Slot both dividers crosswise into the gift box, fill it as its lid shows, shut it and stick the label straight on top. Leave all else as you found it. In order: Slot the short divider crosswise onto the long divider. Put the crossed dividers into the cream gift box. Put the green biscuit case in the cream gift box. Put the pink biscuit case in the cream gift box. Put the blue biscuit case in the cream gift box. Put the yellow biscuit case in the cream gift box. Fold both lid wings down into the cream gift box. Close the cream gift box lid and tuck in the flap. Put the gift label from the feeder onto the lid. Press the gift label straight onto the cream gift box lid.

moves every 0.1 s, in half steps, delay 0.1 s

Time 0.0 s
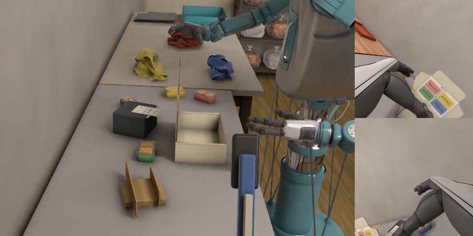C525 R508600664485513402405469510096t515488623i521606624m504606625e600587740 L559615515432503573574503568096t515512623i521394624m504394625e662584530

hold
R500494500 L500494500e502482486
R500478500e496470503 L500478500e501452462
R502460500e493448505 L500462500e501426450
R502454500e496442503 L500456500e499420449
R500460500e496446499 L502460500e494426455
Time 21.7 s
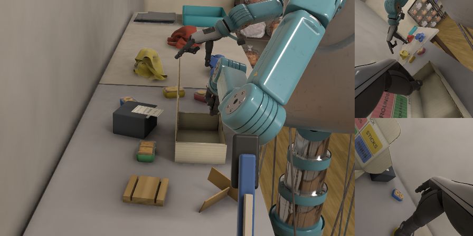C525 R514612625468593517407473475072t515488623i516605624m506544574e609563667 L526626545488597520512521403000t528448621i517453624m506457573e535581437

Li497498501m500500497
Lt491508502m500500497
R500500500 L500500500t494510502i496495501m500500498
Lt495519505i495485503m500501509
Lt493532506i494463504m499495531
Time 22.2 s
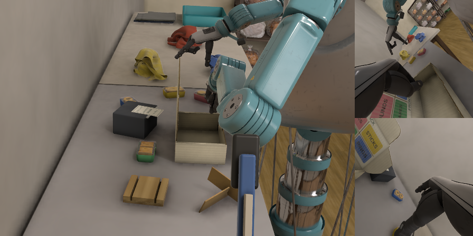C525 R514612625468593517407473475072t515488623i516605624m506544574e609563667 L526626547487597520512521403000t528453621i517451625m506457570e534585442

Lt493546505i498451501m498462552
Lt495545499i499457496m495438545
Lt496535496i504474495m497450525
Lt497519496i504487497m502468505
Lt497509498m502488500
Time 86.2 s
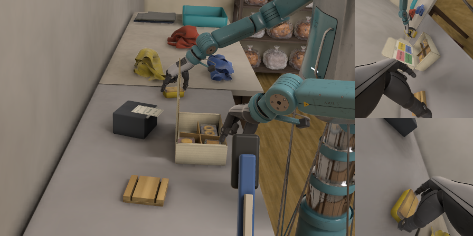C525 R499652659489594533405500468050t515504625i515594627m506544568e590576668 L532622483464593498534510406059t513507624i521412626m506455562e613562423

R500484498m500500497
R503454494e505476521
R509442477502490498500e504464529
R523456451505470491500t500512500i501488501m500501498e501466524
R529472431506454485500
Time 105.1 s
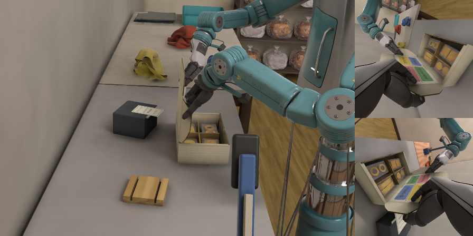C525 R506618582447585501499501400021t514521624i515570625m506543574e576575659 L508617523447585496508500400020t514479624i516430625m506457574e583588453

R506500487498544500500 L504500513500456500500
R508500485500544500500t502503500i499502500 L506500515500456500500i499498501
R509500481500544500500 L508500519500458500500t503498500i499497501
R509500479500540500500t502504499i499502500 L509500521500460500500
R506500487500526500500t502504500 L506500515500474500500i499497500
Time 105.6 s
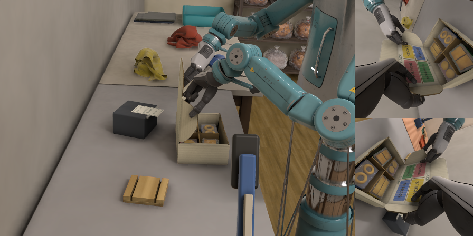C525 R508617579451585518465500406021t515521625i515571625m506543574e578583653 L509617526451585478541500409020t515478624i515430626m506457574e586595462

hold
Rt502503500i501500500
R500502498 Lt501498501
Ri500499500 Lt501500501i500501500
R504500499500492500500t500501500i500496500 L504500503500508500500t500501500i500505500
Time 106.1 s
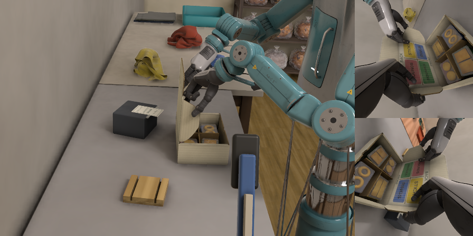C525 R508617578452585522458500409020t516523625i516572625m506543574e579586649 L510617527453585475548500412021t515478624i515428625m506457574e587597466

R508500501498482502500 L508502503502518500500
R510500501498474502500i500496500 L510502501502526500500i500506500
R510500501498472500500i500496500 L510500499502528500500t500499500i500506500
R508500499498472500500i500496500 L510500499502528500500t500499500i500506500
R508500499498472500500i500495500 L510500499502528500500t500499500i501506500
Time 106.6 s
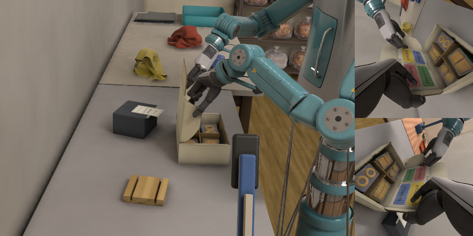C525 R510617578448585511476498403018t515522625i516567625m506543574e579583654 L512617528449585485530502405020t515481624i515436626m506457574e587594461

R510500501498472500500i500495500 L510500499502528500500i501506500
R510500501498472500500i500495500 L508498501504526501500i501506500
R508500499498480500500i500495500 L506500501504518501500i501506500
Ri500495500 Li501506500
Ri500495500 L502500500500502500500i501506500
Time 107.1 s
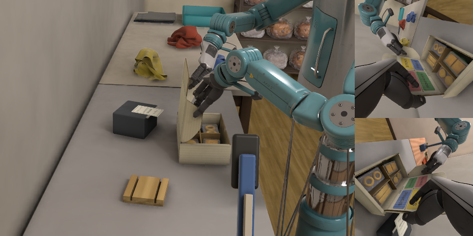C525 R512617577447585498498497400015t515521625i516559626m506543574e578577660 L514617528447585498510504401017t514482625i516444626m506457574e586590453

Ri500495500 Lt501488498i501509496m500500499
Ri501495500 Lt502475494i503520490m500500497
Rt501505499i501494499 Lt504464489i506527483
R500500500t501519496i502487495m500500498 Lt503469489i504519487m500500497
Rt503531491i505477488m500500497 Lt503472490i503518489m500500497
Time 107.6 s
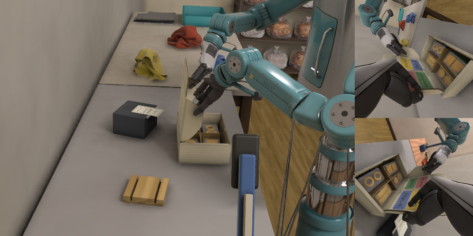C525 R512617577447585498498497400011t515521625i517552625m506543574e578577660 L514617528447585498509504401000t515471623i519460620m506457572e586589453

Rt504536487i506474484m500500497 L500498502t504472489i504518489m500500497
Rt503528488i504482487m500500497 Lt504471489i504520489m500500497
Rt503529488i504480488m500500497 Li504521488m500500497
Rm500500497
Rm500500497 Lt505470488i505520487m500500497
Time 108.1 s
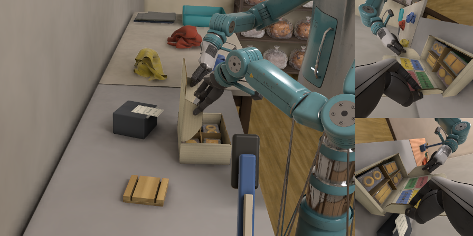C525 R512618578447585499497497400000t515532623i518543622m506543569e578577660 L514617528447585498510504401000t514471624i519461621m506456567e586589453

Ri505479486m500500497
Lm500500497
Rt504529488m500500497
hold
R501500494t504526489i504483489m500501498 L499500504t505472489i504517489m500499499
R504500486t503524491i503484491m500501498 L501502510t505474491i503515491
R504500482t503523492i503486492 L502502516t505476491i503513492
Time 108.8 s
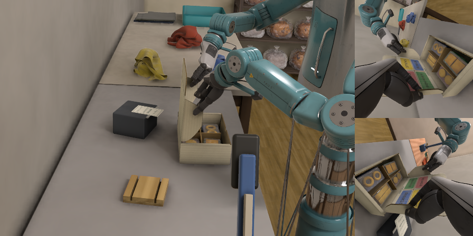C525 R512618577447585499497497400000t515531623i518542622m506544564e578577660 L514617528447585498510504401000t514471624i519461621m506456563e586589453

Rt503522492i503486492m500501499 L504502519t504477492i503512493
Rt502521493i503486492 L502502516
Rt502520493 Lt503479493i503513493
Li503513493
Ri503487492
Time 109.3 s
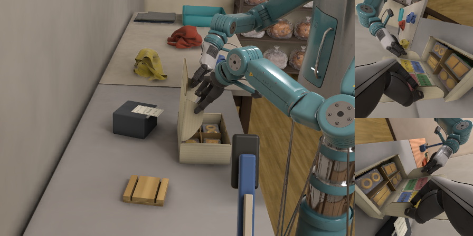C525 R513618576447585499497497400000t516531624i518544622m506545563e578577658 L515617531447585498510504401000t516471624i518459622m506455563e586591455

Rt501519494 Lt502480494
R506504499i503487493 L506504503
R520510499 L520512503
R532516500 L530520502
R536522501 L536526501
R534528501499500506500 L534530501499500504500
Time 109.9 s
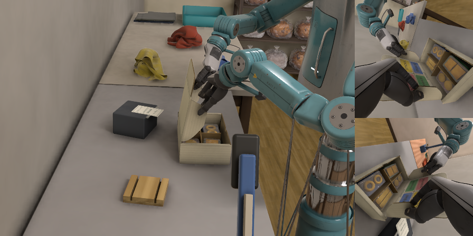C525 R516619576447585499497497400000t515532624i518544623m506545563e580578660 L518619531447584498510504401000t516471624i518459622m506455563e588591455

R532530500498500518500 L532534502498500516500
R530532500499500526500 L530534502499500526500
R528532500500500530500 L526534501500500532500
R524534499500500532500 L522534501499502534500
R522534501497500534500 L520536501499500534500
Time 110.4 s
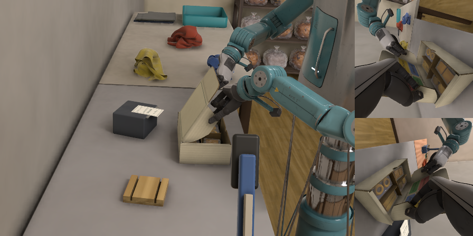C525 R525626576431573498498495400000t515532624i518544623m506545563e596586661 L526626532431572498509505401000t515471624i518459622m506455563e606596453

R520534501497500536500 L520536499499500534500
R518536502499500534500 L520538499497500534500
R516536502499500534500 L516538498497500534500
R516538502499500534500 L514538498499500534500
R514534502500500528500 L514532500499500526500
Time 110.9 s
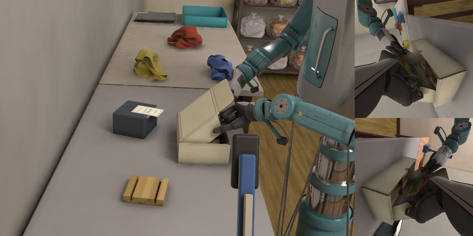C525 R529634577412548497500493400000t515532624i518544623m506545563e617596654 L530634531412547497507506400000t515471624i518459622m506455563e625601459

R510520501 L508520499498500514500
L504508501
R502504500500500500500
R500502500
R500502500500500500500
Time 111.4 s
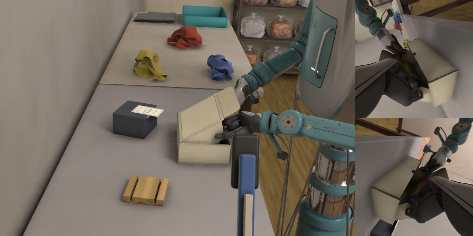C525 R530636577408539497501493400000t515532623i518544623m506545563e622598651 L531636531408539497506506400000t515471624i518459622m506455563e629601462

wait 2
Lt502489497i502508496
Rt503517494i503485492 L500502500t500499500i500501500
L500502498t500501500i500499500
Lt500501500i500499501
L502500498t501502500i500498501
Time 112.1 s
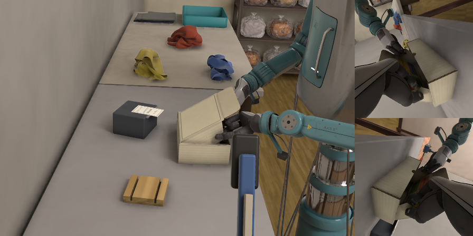C525 R530637577408539497501493400000t515532623i518544623m506545563e622598651 L532637531408539497506506400001t514473624i518457623m506455563e629601462

L506498499
L524490499t501507500i498485503m500501504
L541482495t500512500i497478503m500500506
L546480476t500515500i497475502m500500506
L537484452t500516500i498473500m500500506
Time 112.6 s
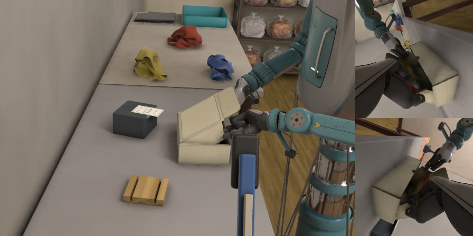C525 R530637577408539497501493400000t514532623i518544623m506545563e622598651 L538634530408539497506506400017t515481624i516442627m506456567e633600461

L521490430504498497500t500516500i499476499m500500502
L505494416509494491500t500517500i500478499m500500502
L484498421519486480500t500516500i500481499m500500503
L467498433528480471500
L458498440533476466500t500504500
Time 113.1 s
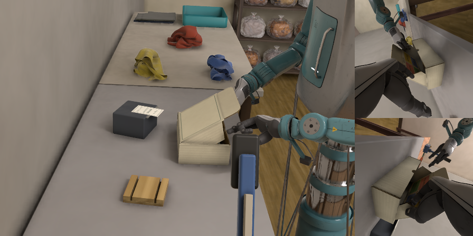C525 R530637577408539497501493400000t514532623i518544623m506545563e622598651 L540632511413549495514515402060t515506624i515407626m506456572e638591448

L457500442533476464500t500499500m500500501
L459496444535478466500t500496500
L461494446535478466500t500495500
L463492449533480464500
L464490453533482464500
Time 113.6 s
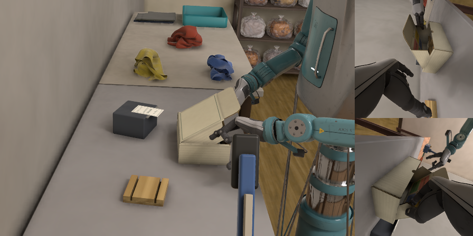C525 R530637577408539497501493400000t514532623i518544623m506545563e622598651 L529632495436577500544536418059t515504624i515404625m506456574e625582435

L465490457535482464500
L467490461535482464500
L469490476531482462500e447460475
L471490492527480461500e457482492
L474494513520478458500e466516514
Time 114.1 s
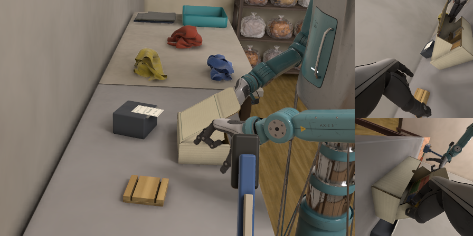C525 R530637577408539497501493400000t514532623i518544623m506545563e622598651 L522630488461591516567539437058t515503624i515404625m506456574e613572428

Rt504516495 L476496529514476455500e468540530
L478496545510474455500e460552543
L479494552508474455500e449550550
L480488558508472455500
L484486562508472455500
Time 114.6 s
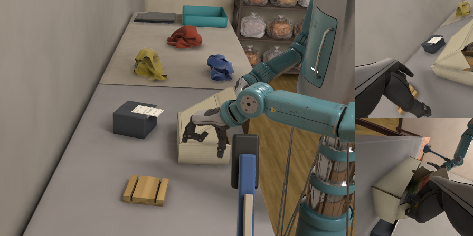C525 R530637577408539497501493400000t515532624i518544623m506545563e622598651 L517629498496597522590513459058t515503624i515403625m506456574e602581436

L485484567508472457500
L485484569508470457500
L482490572512470457500
L480502576516472458500
L479516580520474458500
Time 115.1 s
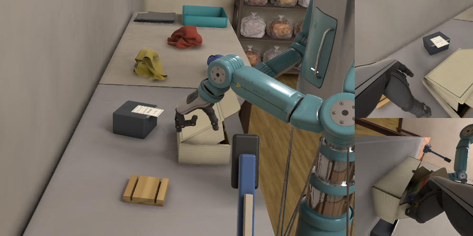C525 R530637577408539497501493400000t515532624i518544623m506545563e622598651 L514626517527590534596477484058t515503624i515403625m506456574e585589453

L478526586521476461500
L478528590521476461500
L478522592522478459500
L479516594520480456500
L484512589518482458500
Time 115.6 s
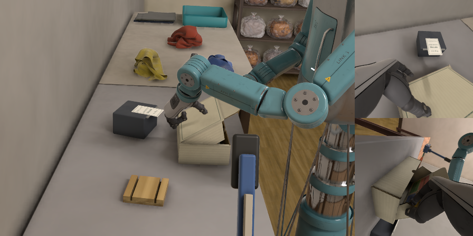C525 R530637577408539497501493400000t515532624i518544623m506545563e622598651 L509631544550563560580440496058t515503624i515403625m506456574e569590480

L490508557512488473500
hold
Rt505519494i504482491 L500500500
L500500498
L500504498
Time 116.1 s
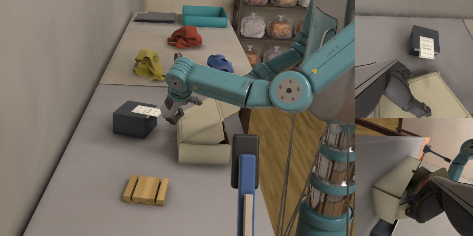C525 R530637577408539497501493400000t515532624i518544623m506545563e622598651 L508631552553553566572431497058t515503624i515403625m506456574e566588487

L503516496
L507528495
L510528497
L508524499
L504514499
